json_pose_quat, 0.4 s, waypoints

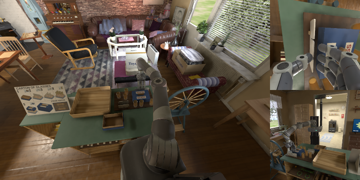R 744 -160 96, -26 5 -97, -95 16 26, 12, tips 0 -19 176, 30 17 178, 0 17 178, -30 17 178. Base. Camera 31 132 915, 63 -19 -75, -29 -96 0
{"arm": {"position": [0.744, -0.160, 0.096], "rotation": [0.084, 0.638, -0.758, -0.101], "gripper": 0.012, "thumb": [0.000, -0.019, 0.176], "index": [0.030, 0.017, 0.178], "middle": [0.000, 0.017, 0.178], "ring": [-0.030, 0.017, 0.178]}, "base": [0.000, 0.000, 0.000]}

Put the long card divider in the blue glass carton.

{"arm": {"position": [0.748, -0.160, 0.072], "rotation": [0.084, 0.639, -0.758, -0.100], "gripper": 0.013}}
